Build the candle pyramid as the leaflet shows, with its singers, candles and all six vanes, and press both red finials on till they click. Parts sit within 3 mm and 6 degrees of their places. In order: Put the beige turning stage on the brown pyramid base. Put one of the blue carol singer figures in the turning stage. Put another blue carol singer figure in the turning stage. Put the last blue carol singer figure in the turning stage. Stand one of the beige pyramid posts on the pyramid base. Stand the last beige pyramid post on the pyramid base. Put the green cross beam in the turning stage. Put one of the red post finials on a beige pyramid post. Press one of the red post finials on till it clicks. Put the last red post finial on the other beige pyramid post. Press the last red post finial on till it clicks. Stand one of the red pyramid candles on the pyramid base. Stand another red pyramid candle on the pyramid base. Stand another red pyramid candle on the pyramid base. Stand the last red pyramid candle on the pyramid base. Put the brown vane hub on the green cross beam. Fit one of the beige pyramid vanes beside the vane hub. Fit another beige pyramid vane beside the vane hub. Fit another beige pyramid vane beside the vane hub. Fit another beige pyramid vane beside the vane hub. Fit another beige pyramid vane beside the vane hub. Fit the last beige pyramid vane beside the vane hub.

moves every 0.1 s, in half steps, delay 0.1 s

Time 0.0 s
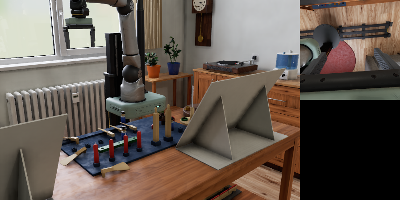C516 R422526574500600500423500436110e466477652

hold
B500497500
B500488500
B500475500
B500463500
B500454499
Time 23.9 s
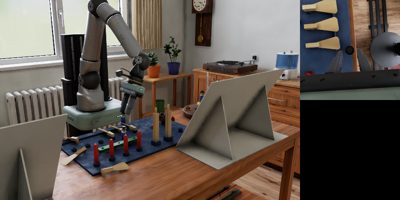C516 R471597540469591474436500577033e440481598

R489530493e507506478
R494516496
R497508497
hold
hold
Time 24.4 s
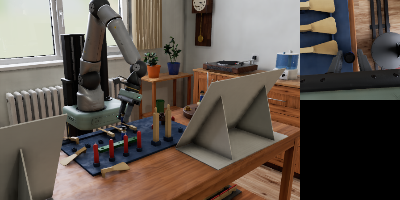C516 R469601538469591474436500577033e442481595

R500500500500500500467
hold
hold
hold
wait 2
R500488500
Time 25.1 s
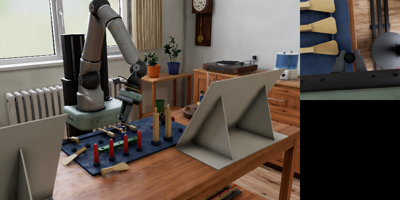C516 R469601538469591474436500577019e442481595

R503478501
R516478509
R534482520
R560478538
R581472554500498500500
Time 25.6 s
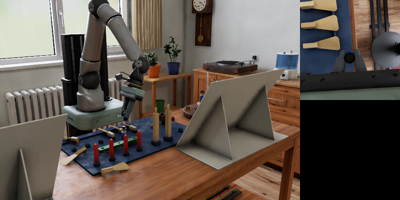C516 R475596542469591474436500577019e441481598

R593466565
R594464569500498500500
R597466570
R596464568500498500500
R597464566
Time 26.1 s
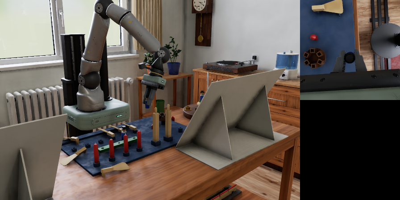C516 R501586560469591473435501576019e449482602

R598466567499498498500
R599468565
R600466562500498500500
R605470557500496500500
R608472553e572544500
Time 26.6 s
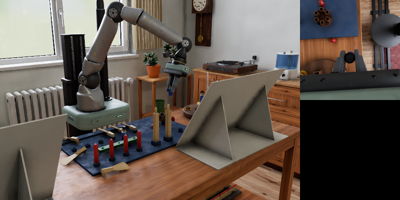C516 R529576578470591472433501575019e465489603

R611478546499498498500e580554499
R614484534499498498500
R612496516
R606512495499498498500
R590528466
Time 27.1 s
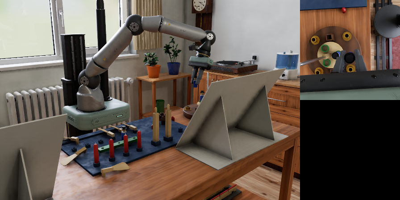C516 R560572587471591472432501573019e490509604

R571540448497498499500
R545540446
R525534457
R510528475
R503528490500498500500
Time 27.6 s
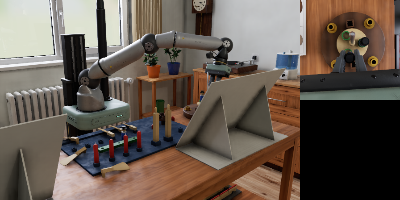C516 R574582576472591471431502573019e500526602

R499516498
R499504498
hold
hold
hold
R500504500500502500500
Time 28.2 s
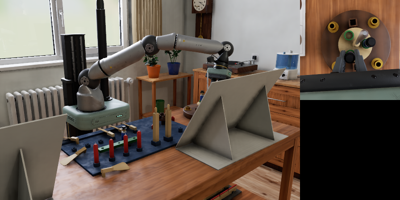C516 R574584576472591470431502572019e500526601

R499506498
R499508498
R500506500
R500506500
R500506500
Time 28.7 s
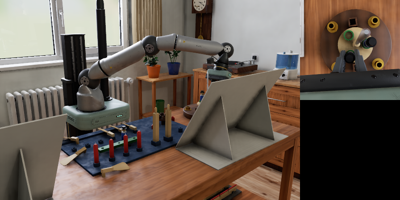C516 R574586575472591471431502573019e501526601

R502506499
R500508500
R500508500
R500506500
hold
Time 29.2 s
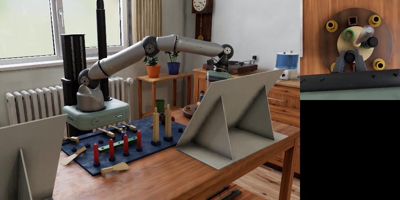C516 R574588575472591471431502573019e501527601

hold
hold
R500500500500500500511
hold
hold
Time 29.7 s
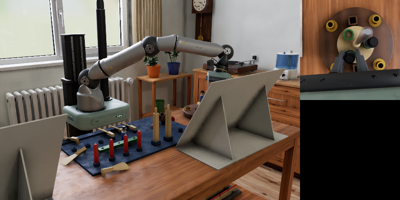C516 R574588576472591471431502573030e501527601

hold
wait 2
R504484505
R510466511
R516452516
R516442516
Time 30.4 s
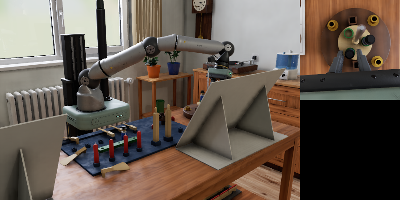C516 R576582578472591471431502573030e503529603

R505434513
R489432504
R463438485
R443448469e436402469
R425460456e424398463
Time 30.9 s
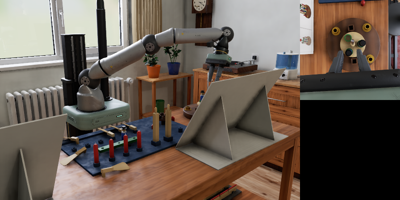C516 R570564576472591470431503573030e496519602

R418476446
R409488434
R402496426504498501500
R401504422511488500500
R403512422519480500503
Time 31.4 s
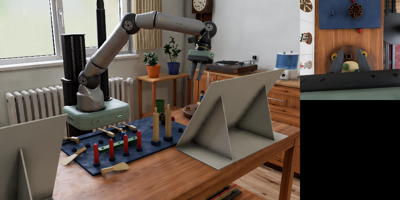C516 R544562557473592473428500570030e472496594

R405518421523474500500
R406522420527470499500e427474460
R409524422529468498500
R412528418530466496500
R415530420530464494500
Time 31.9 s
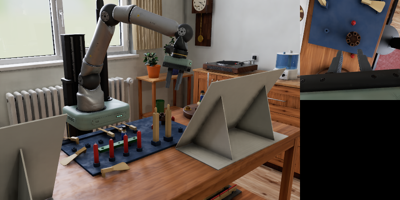C516 R518568535481598491411487544033e453490584

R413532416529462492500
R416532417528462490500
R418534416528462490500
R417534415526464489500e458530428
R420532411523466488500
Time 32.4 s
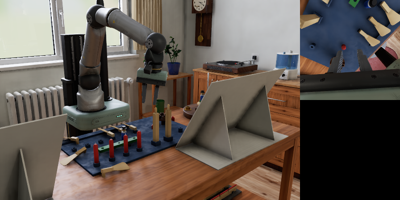C516 R494577512490599512401489506033e441494568

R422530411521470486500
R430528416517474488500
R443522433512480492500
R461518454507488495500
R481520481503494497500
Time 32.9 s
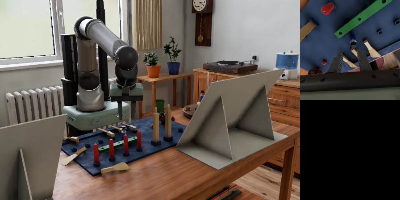C516 R477584492495597525401500484033e433505552

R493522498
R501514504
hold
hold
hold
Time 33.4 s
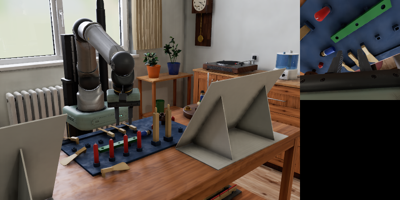C516 R476587492496597525401500483033e433506551

R506498506498492501500
R515496514494482500500
R527492522488466502500
R531488527484452503500
R531486529485446505500
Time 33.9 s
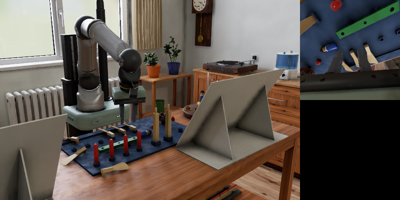C516 R482585497488598513411496454033e435502556

R528486526486444507500
R528488524486442509500e511480526
R527488522488442513500e510484524
R527488522490444514500
R527490522491446516500
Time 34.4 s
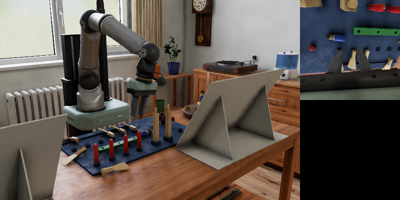C516 R489582503477597494445482418033e439496564

R524490521492446520500
R527492522493446524500
R528494524494446525500
R528498524497448527500
R528506524497450529500
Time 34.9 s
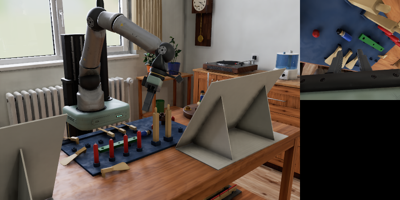C516 R497580509464590473498471404033e446495569

R527516522500450530500
R517528511500454530500
R502538499500460530500e523518486
R490540491501474521500
R486532486501486510500
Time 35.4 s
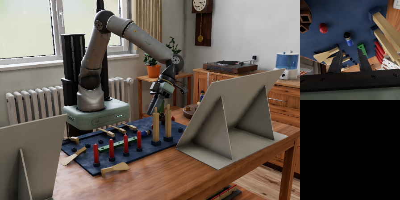C516 R499588511456579458542477412033e452498567

R490518489499494504500
hold
hold
hold
R499506498504498501500
R496512495512494504500
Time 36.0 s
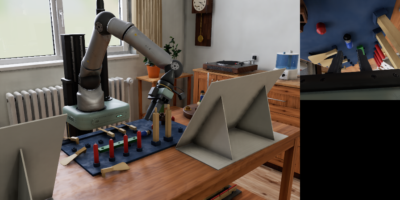C516 R498592510456579458547480414033e452499566

R494522489522490507500
R493530487527488510500
R488536485522490509500
R482540485515494505500
R483534487508496504500
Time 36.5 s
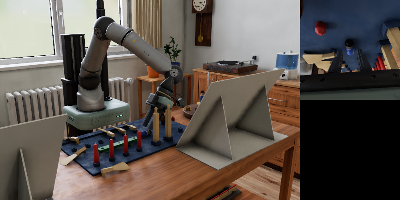C516 R495600506453582469554499416033e452506558

R487524492
R492512496500500500500
R497504497
hold
hold
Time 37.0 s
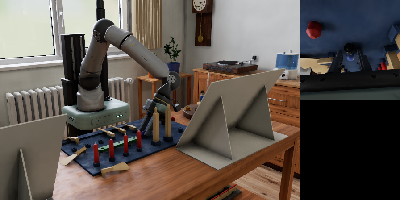C516 R493603505453582469555500416033e452507557

R500500500500500500467
hold
hold
hold
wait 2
R500488500
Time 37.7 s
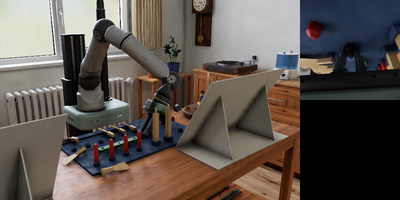C516 R493603505453582469555500416019e452507557

R503478503
R516476516504500492500
R534478530507500485500
R558470552514502474500e481482511
R579460570523502462500e472480510
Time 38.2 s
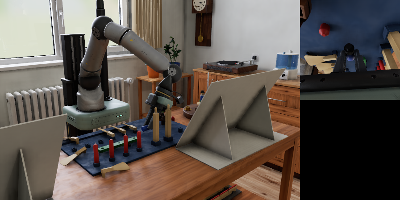C516 R501596512463589474554499416019e449503560

R591454578528500452500e463476511
R596452581531500444500
R594454580533502444500
R594456580533502444500
R594460580535502443500
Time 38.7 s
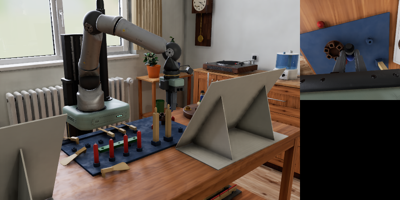C516 R527584534511599502552496415019e439498562

R594462580535502443500e460516470
R597466583535502443500e466528459
R598472586533500444500e478540450
R601486588532500446500
R597502583530502451500
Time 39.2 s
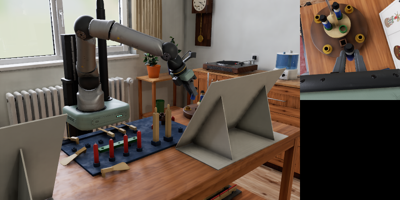C516 R554576557558576530549497413019e434506551

R576516567523502462500
R550524546515500476500
R525528523508500487500
R510530509
R501518502
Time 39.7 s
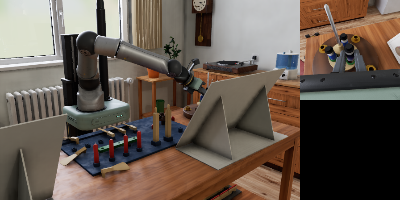C516 R566582568572558538548498412019e438520541

hold
hold
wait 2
R499504498502500499500
R499508498504500499500
R500508500
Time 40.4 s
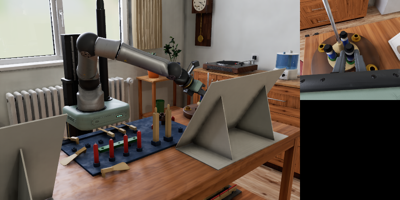C516 R566583568572558538548498412019e438521540

R500508500
R500508500
R500506500
R500506500
R500508500
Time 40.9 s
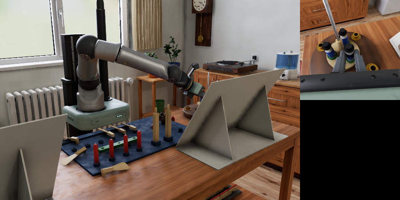C516 R566585568572558539548499412019e438522539

R500508500
R500506500500498500500
R500504500
hold
hold
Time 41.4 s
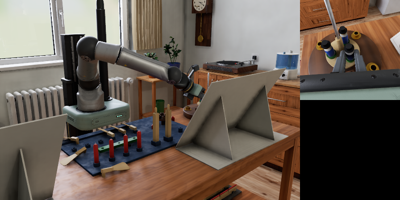C516 R566587568572557539549499413019e438524539

R500502500500500500512
hold
hold
hold
hold
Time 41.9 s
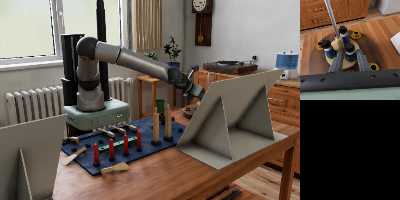C516 R566587568572557539549499413031e439524539

hold
R492492494
R481484490
R474478486
R472478480499500503500
R467480465494500508500
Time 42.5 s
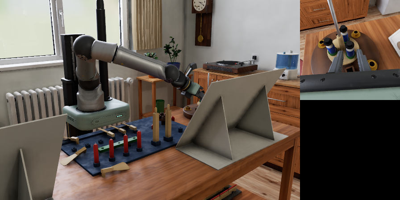C516 R562583565572558539549499413031e433521539

R460482446489498512500
R450480424484496520500
R439478405481496530500
R434476396477494536500
R433476392473492539500
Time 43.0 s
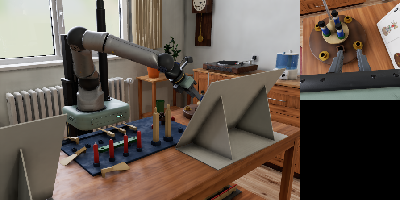C516 R548577545558575532551497414031e428511546

R434474392472492542500
R434472392470492542500
R434470390472492542500
R436468389474492541500
R440468394477494538500e543518496
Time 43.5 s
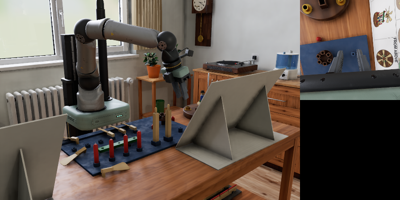C516 R527569512519598510560497420031e438507551

R444468405482494532500e539524491
R455478427486496522500
R473488452492498513500
R487506475496498508500
R497520491
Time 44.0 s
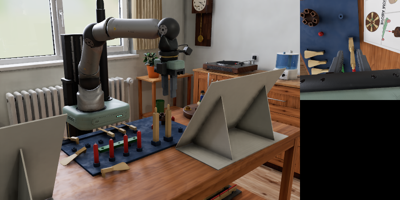C516 R517563495501600501563500422031e444512549

R500516500498500501500
hold
hold
hold
R500516500
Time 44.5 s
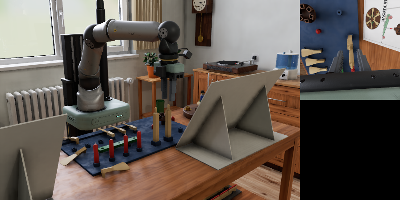C516 R517566495500600500563500422031e444512549

R500536500
R500556500
R500568500500498500500
R499560498
R499544498
